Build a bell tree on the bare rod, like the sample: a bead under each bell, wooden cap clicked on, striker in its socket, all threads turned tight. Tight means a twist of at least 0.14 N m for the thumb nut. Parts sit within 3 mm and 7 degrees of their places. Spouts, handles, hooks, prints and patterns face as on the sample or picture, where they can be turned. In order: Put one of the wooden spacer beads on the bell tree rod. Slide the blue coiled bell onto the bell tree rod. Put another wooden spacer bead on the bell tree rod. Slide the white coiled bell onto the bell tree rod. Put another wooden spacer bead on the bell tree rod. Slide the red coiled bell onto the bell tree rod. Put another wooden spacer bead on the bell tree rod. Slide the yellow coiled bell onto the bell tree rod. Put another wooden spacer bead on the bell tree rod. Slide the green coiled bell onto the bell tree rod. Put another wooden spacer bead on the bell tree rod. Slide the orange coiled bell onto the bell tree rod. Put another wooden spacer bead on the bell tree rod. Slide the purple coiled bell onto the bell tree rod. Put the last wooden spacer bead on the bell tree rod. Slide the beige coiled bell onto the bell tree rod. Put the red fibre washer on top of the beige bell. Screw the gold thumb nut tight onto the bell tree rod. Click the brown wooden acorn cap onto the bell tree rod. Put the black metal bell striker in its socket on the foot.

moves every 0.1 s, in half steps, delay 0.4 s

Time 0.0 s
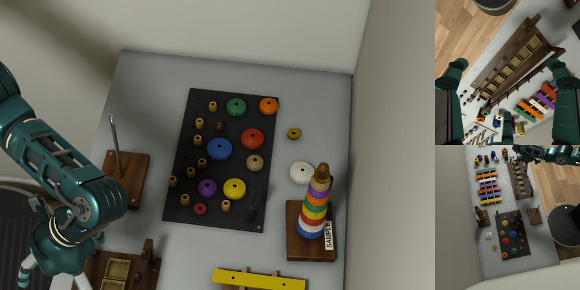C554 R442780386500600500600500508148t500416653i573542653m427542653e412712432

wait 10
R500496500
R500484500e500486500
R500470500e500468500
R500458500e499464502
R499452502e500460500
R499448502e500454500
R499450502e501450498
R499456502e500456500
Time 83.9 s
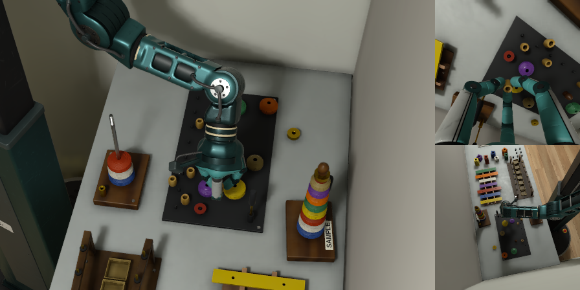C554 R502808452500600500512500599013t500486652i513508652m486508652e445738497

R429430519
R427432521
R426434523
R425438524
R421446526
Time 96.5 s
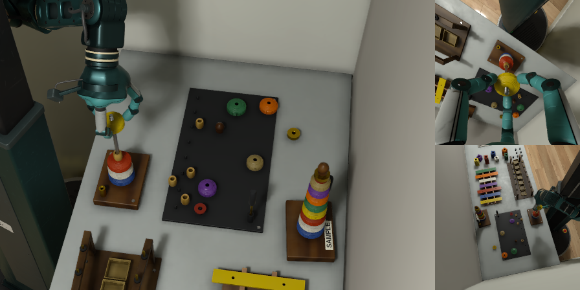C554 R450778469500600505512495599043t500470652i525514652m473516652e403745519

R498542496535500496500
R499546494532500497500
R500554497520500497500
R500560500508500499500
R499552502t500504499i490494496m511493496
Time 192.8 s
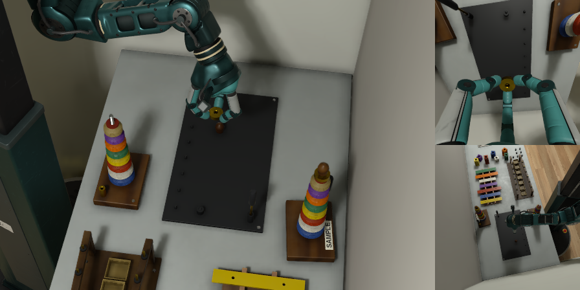C554 R499787484500600500431500572024t500478652i518510652m484509652e426745510

R417454471499528502500i492494496m508493495
R414458472500528503500i492494496m508493495
R411462472500526503500i492494496m508493495
R414470472499520502500i492494496m508493496
R422482475499512502500i492494496m508493496
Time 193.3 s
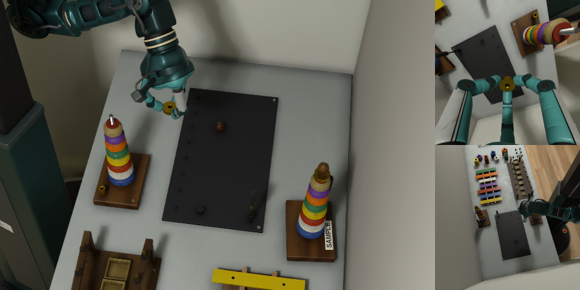C554 R477775476501600500453500589024t500478652i518510652m484509652e413746512

R440492480499506502500i492494496m508493496
R462498487i492494496m509493495
R482500491i492494496m509492495
Rt500505498i495496497m506494497
Rm506494497
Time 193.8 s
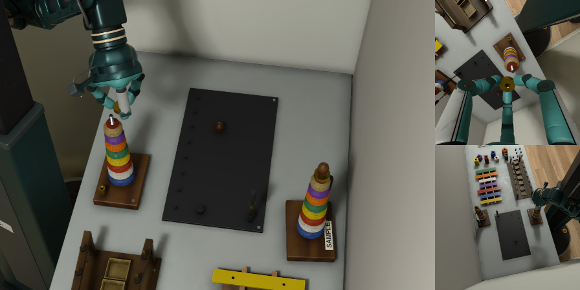C554 R455767470501600500470500595024t500478652i518510652m484509652e404745518

R500500500i495496498m506494497
R498500499500502500500i495496498m506494497
R500502500i495496498m506494497
R502504501i495496497m506494497
R500506503i495496497m506494497
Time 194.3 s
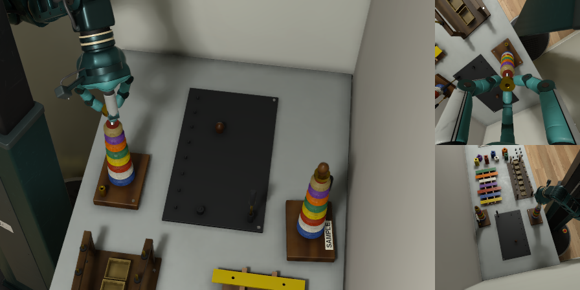C554 R451767469500600500470500595024t500478652i518511652m484509652e402745521

R500508503i495496498m506494497
R502510501i495496498m506494497
R500512500i495496498m506494497
R500516500i495496498m506494497
R500518500i495496498m506494497
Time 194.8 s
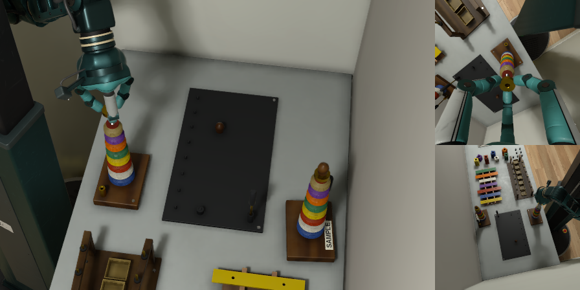C554 R451768469500600500471500596024t500478652i518511652m484509652e402745521

R500518500i495496498m506494497
R500518500i495496498m506494497
R500514500i495496498m506494497
Ri495496498m506494497
Ri494495497m507493496
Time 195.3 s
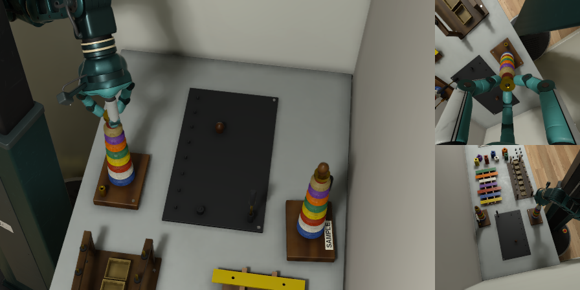C554 R451772469500600500471500596024t500478652i519511652m484509653e400744522

Rt500506498i493494497m508493496
Rt500507497i492494496m509492495
R500502500500514500500i492494496m508492495
R500502500500534500500i492494496m508492495
R498502499500548500500i492494497m508492496
R498502499502554501500i492494497m508492496
R499502502502554501500i492494497m508492496
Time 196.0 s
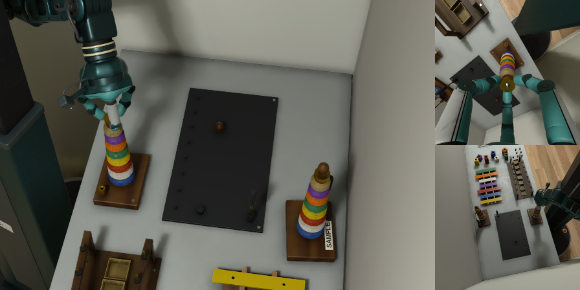C554 R451774469500600500471500596024t500479652i518511652m484509652e399744523

R499504502500554500500i493494496m508492495
R497504500500554500500i493494496m508492495
R499502502502554501500i493494496m508492495
R499502502500542503500i493494497m508492496
Rt500507498i493495497m508492496
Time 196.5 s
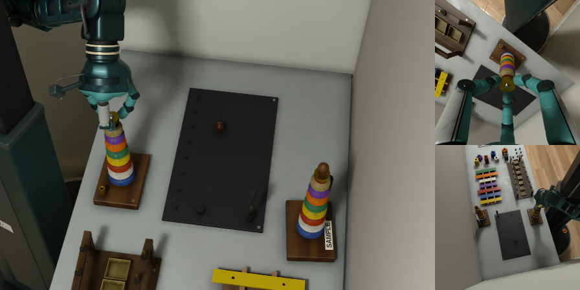C554 R451774469501600500511500599024t500478652i518510652m484509652e403745519

Ri493495497m508492496
Ri493494497m508492496
Ri493495497m508492496
Rt500503499i497497499m504496498
R499502504t500499500i501500500m501500500
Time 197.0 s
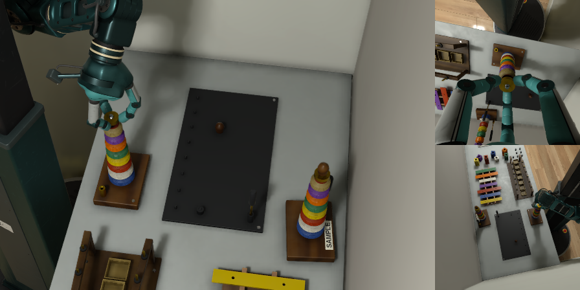C554 R451774469500600499546500589024t500478651i518510652m484509652e408746515

R500502507m499500500
R499502512502496501500t500499500i502501500m498501500
R499502514502490501500t500499500i502501500m498501500
R501500516501482498500t500498499i503502500m497502500
R503500517501478498500t500493499i508505500m490506500
R503500517502478501500t500487499i513507501m486508500
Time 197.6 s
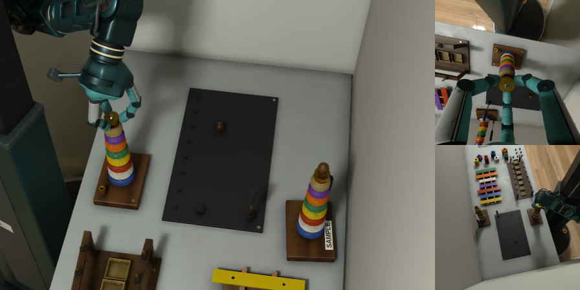C554 R451774469500600499547501588026t500476652i519511652m483510653e408746515

R504500515502478501500t500487499i512507501m487508500
R503500512500478500500t500489499
R493500512500484500500i504502500
R481500519t500502500
R481498526t500506501
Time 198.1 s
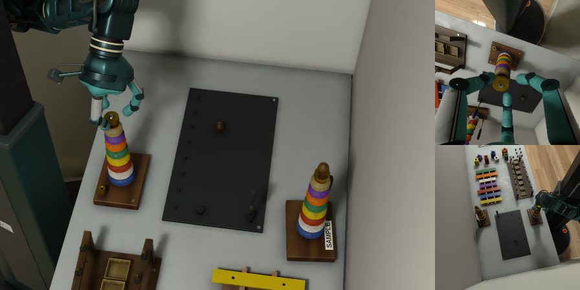C554 R451774472500600500533500594046t500464653i526515652m475515653e405745516

R488500533t500507501
R505500534t500508500
R523502529
R537502515t500506499
R544500500t500503500
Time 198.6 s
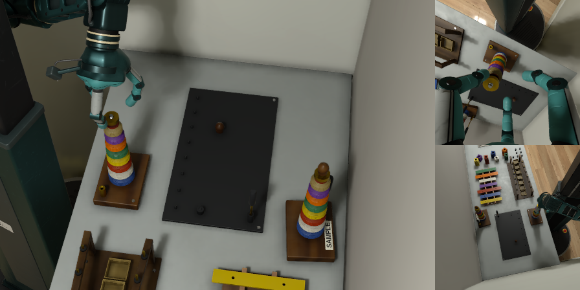C554 R449774477499600500522500597066t500455652i534519653m466519653e399744518

R539500484
R529500471t500497501
R511500466t500495501
R492500464t500492501
R475500469t500490502
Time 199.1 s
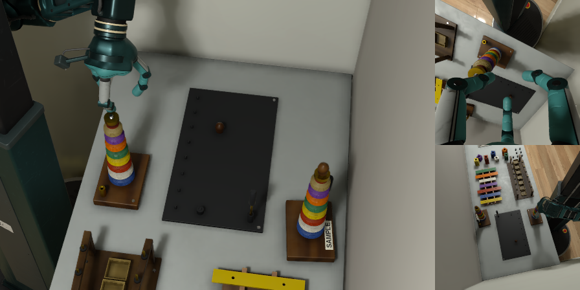C554 R454774483499600500523500597058t500466652i534520653m466519653e401745515

R460502480500502500500t500488502
R454502498t500494501
R458502514t500499500
R473500527t500501500
R489500534t500503499
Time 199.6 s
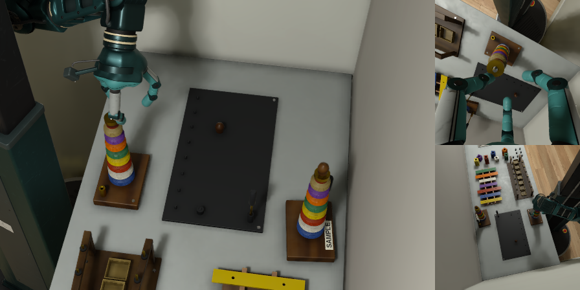C554 R457774475500600500521500598061t500462652i534520653m466519653e406745515

R508502533t500504499
R524502525t500506499
R535500513t500506499
R544500500t500505500
R545500483
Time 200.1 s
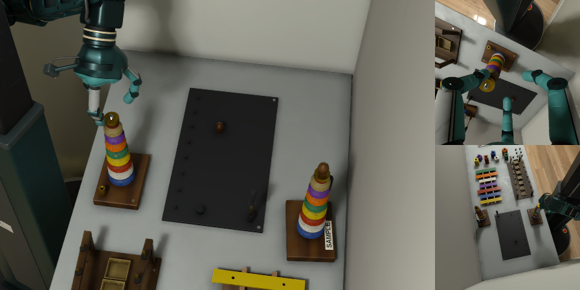C554 R448774478500600500522500597065t500455653i534520653m466519653e397744519

R533500469t500497501
R513500462t500494501
R493500462t500492501
R473500470t500490502
R459500482t500491502
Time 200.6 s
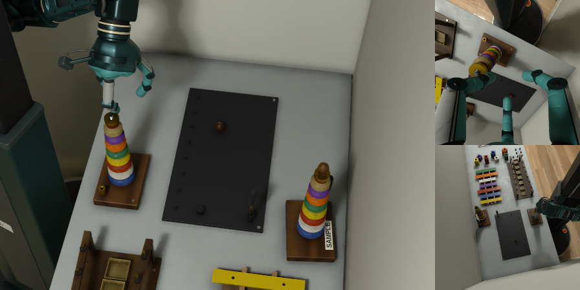C554 R455774482500600500523500597057t500467651i534520653m466519653e402745515

R456502500t500496501
R464502515
R477500525t500502499
R491500533t500504499
R506502532t500505499
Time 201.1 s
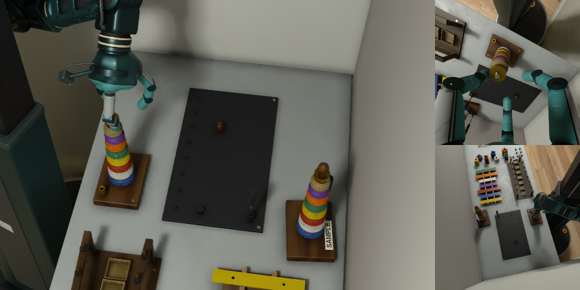C554 R455774474501600500522500598064t500458653i534520653m466519653e404745516

R523500527t500507499
R537500515t500507499
R544500500t500505499
R543500482
R533500469t500497501
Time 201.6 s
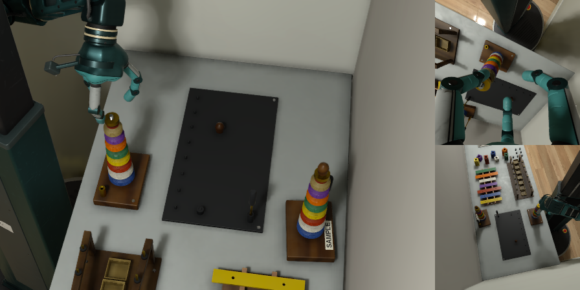C554 R448775480500600500523500597065t500455653i534520653m466519653e396744518

R519500471t500495501
Rt500493502
Rt500492502
Rt500492502
hold
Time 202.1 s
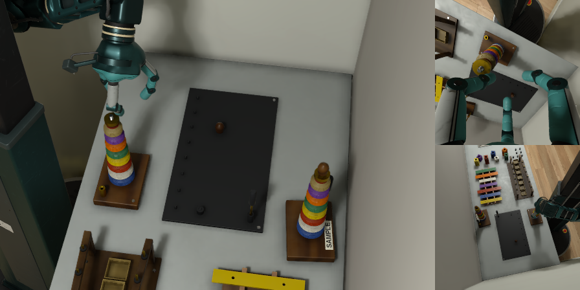C554 R456775481500600500523500597057t500467651i534520653m466519653e404745515

R495500496t500492501
hold
R493500492
R487500481
R477502473
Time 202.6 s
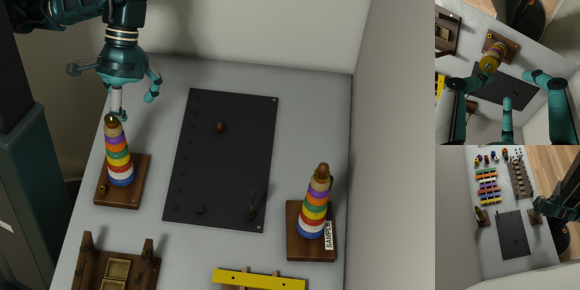C554 R458775479500600500522500598060t500462652i534520653m466519653e405745515

R465502479
R460500493
R462500507t500502500
R472500514t500504500
R487500511t500505499
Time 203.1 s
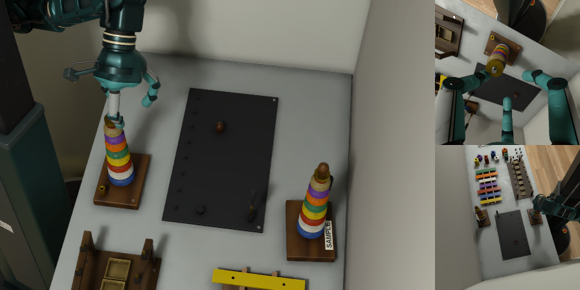C554 R457775475500600500522500598064t500456653i534520653m466519653e405745515

R498500503t500505499
Rt500505499
Rt500506499
R500500503t500506499
R500500507t500506499
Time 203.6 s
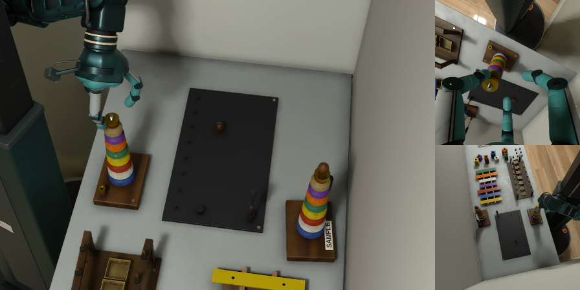C554 R449775476500600500522500597065t500456653i534520653m466519653e398744519

R499500512
R501500513t500506499
R501500513
R503500512
R506500512
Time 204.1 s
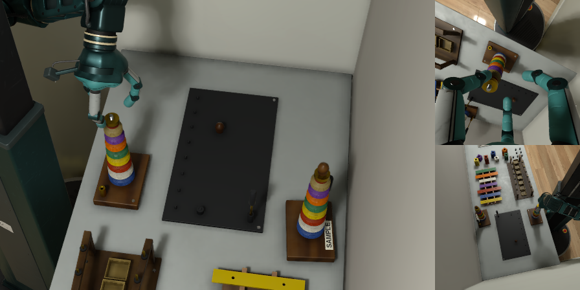C554 R448775477500600500523500597063t500459653i534520653m466519653e398744519

R508500513
R508500513
R511500513
R513500509t500501500
R511500508
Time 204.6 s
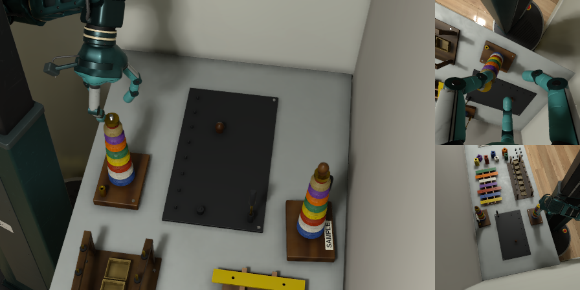C554 R448775479500600500523500597061t500461652i534520653m466519653e396744519

R511500506t500498501
R509500504t500497501
R510500503t500497501
R513500502t500496500
R514500501
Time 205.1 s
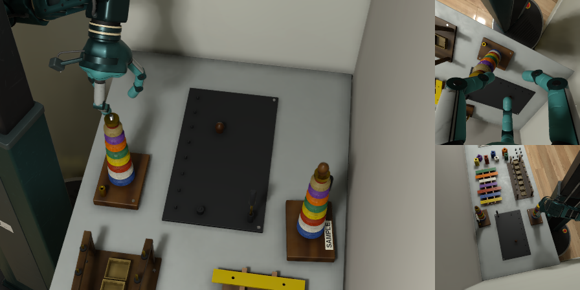C554 R450775482500600500523500597059t500465652i534520653m466519653e397744517

R514502498t500496500
R512502494
R510500493t500496501
R510500493t500495501
R510500490t500494501
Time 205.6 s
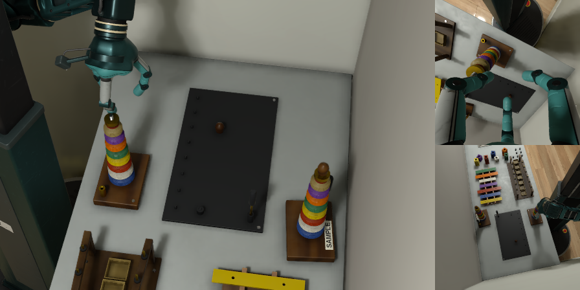C554 R453775484500600500523500597060t500463652i534520653m466519653e399745516

R509500487t500493501
R508500486
R507502488t500492502
hold
Rt500492502
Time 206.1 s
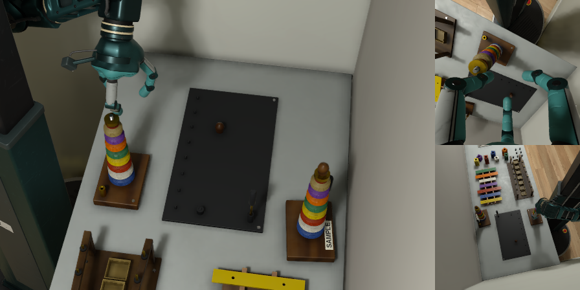C554 R456775482500600500523500597060t500463652i534520653m466519653e402745515

Rt500492501
R495500496
R496500495t500500501i497498500m503498500
R503500492t500504500i495497500m505497500
R509500487t500505500
R510502470t500506500i495497500m504497500
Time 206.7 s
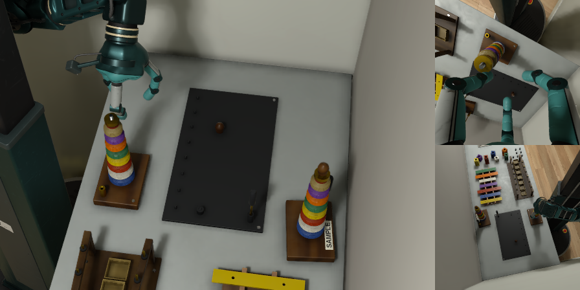C554 R458775481500600500522500598061t500461653i534520653m466519653e404745515

R502502454t500509498i490494497m510494497
R484500454t500502500i498499500m502499500
R466498462
R458500476
R461500486497496500500t500499500
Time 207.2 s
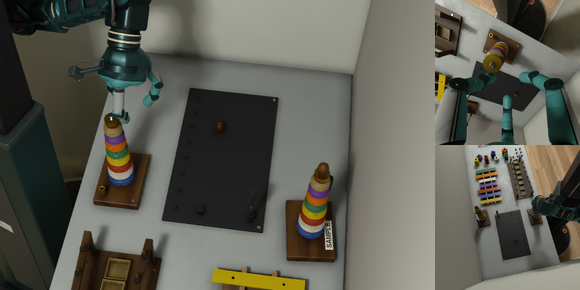C554 R459775477500600500522500597051t500466653i529517653m471517653e407746514

R475500494499470502500
R492500497500444500500
R500500500500432500500
R502500501498430499500
R500500500498430499500
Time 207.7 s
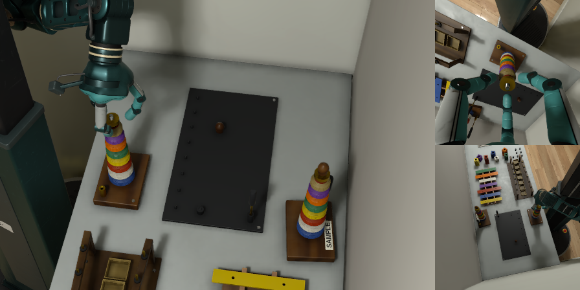C554 R451775468500600500519500598046t500468653i527515653m473515652e404745517

R498500499498434499500
R500500500500458500500
hold
R500500500500498500500
hold
